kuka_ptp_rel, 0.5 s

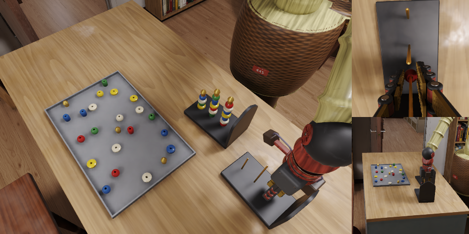R joints -18 33 31 77 0 40 -52, 639 198 61, -1 -1 -100, -94 34 0, 20. Torso joints 293. Base. Camera 920 93 668, -46 -31 -83, -55 84 0

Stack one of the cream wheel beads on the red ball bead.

PTP_REL {A1 -0.03, A2 1.31, A3 0.30, A4 -0.65, A5 -0.06, A6 -0.68, A7 0.09}
GRIP(38.6)
